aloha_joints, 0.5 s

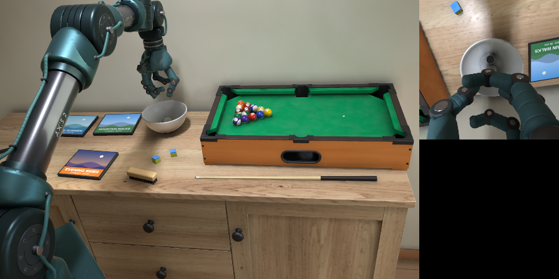R joints -42 59 50 -1 73 -84, 575 510 142, -3 -2 -100, -60 80 0, 30, tips 0 -25 144, 35 -21 109, 12 23 147, -12 23 147, -35 -21 109. Camera 77 -590 727, 42 72 -55, 82 -57 -11
[-0.739, 1.029, 0.869, -0.017, 1.276, -1.462, 0.24, 0.000, -0.025, 0.144, 0.035, -0.021, 0.109, 0.012, 0.023, 0.147, -0.012, 0.023, 0.147, -0.035, -0.021, 0.109]

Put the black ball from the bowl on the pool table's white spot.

[-0.739, 1.133, 0.850, -0.042, 1.259, -1.439, 0.24, 0.000, -0.025, 0.145, 0.035, -0.021, 0.106, 0.012, 0.023, 0.147, -0.012, 0.023, 0.147, -0.035, -0.021, 0.106]
